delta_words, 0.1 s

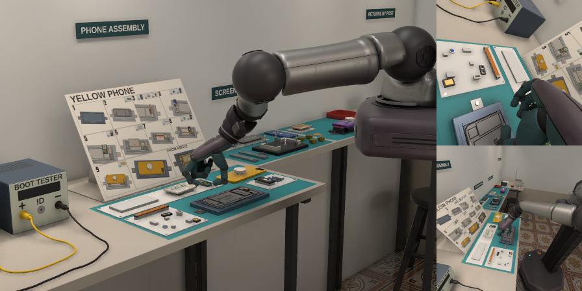R -32 479 1511, 0 100 0, -100 0 7, 20, tips 17 23 106, 17 71 108, 6 44 74, -10 40 66, -22 39 59. Camera 525, 0 24 97, 100 0 0

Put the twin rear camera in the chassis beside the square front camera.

R left 49 down 4 near 40 ccw 22t499500501i500500500m500500500r500500500l501501500
